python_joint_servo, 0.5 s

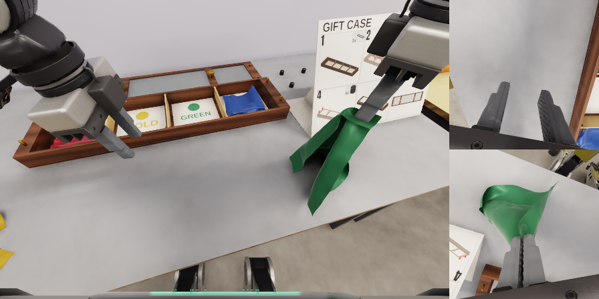R joints 115 60 -88 123 114 -102 19, 329 -220 231, 0 0 -100, -74 67 0, 2. L joints 111 61 -93 133 108 -84 -17, 317 168 172, 5 -17 -98, 100 1 5, 36. Torso joints 322. Base. Head 0 52. Camera 115 0 408, 61 0 -79, 0 -100 0
right.servo_j([2.014, 1.042, -1.534, 2.152, 1.995, -1.789, 0.326])
right.gripper.move(0.002)
left.servo_j([1.931, 1.056, -1.631, 2.321, 1.880, -1.459, -0.297])
left.gripper.move(0.036)
torso.move(0.322)
base.move(0.000, 0.000, 0.000)
head.move(0.000, 0.909)

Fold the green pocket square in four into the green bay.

right.servo_j([2.172, 0.801, -1.495, 1.942, 2.168, -1.867, 0.077])
right.gripper.move(0.001)
